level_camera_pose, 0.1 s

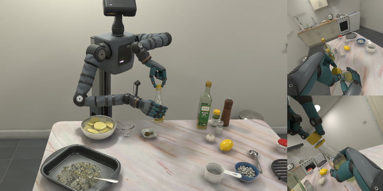R 152 719 1296, 97 24 -2, 6 -34 -94, 14, tips 15 30 123, 22 61 124, 5 56 122, -12 66 120, -27 77 109. L 114 600 1334, 9 94 -34, -99 5 -15, 13, tips 17 -27 124, 15 -64 125, 7 -45 63, -10 -43 56, -22 -42 51. Camera 889, 3 45 89, 100 -6 0
R538680574597524498506466406014t500500500i500500500m500500500r500500500l500500500 L528650583509594466401505485013t500500500i500500500m500500500r500500500l500500500

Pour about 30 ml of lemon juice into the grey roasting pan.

R538680574597526498507466406000t505524493i499490498m500498499r500495498l500497500 L528650584509594467401504486000t501468487i506532485m500501500
